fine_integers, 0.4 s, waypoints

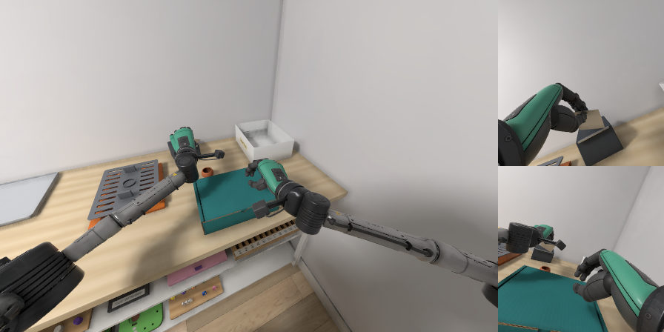R 524 -57 142, 57 41 -71, 77 4 64, 10, tips 15 34 124, 23 60 125, 6 59 125, -10 40 66, -21 39 59. L 760 159 152, 82 12 -55, -52 -24 -82, 0, tips 15 -44 122, 23 -53 124, 6 -59 123, -10 -41 57, -22 -42 52. Base. Head -6 30. Camera 150 -9 479, 79 -9 -61, -10 -99 1
52351,-5707,14184,17416,21218,10849,1015,1507,3426,12441,2322,5960,12501,625,5921,12485,-972,4016,6634,-2085,3899,5948,75977,15928,15169,-18596,13576,-8768,0,1474,-4447,12242,2296,-5342,12447,625,-5913,12330,-989,-4140,5676,-2175,-4155,5151,0,0,0,-1017,5227

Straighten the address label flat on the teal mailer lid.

55035,-5615,13929,19139,22258,11417,1051,1516,3394,12449,2382,5958,12510,624,5938,12493,-981,4020,6652,-2060,3898,5947,67600,10063,14909,-17907,14111,-9259,0,1558,-5319,11887,2196,-4642,12247,625,-5513,12130,-1003,-4212,5605,-2141,-4158,5140,-4,-3,1,-1006,5228
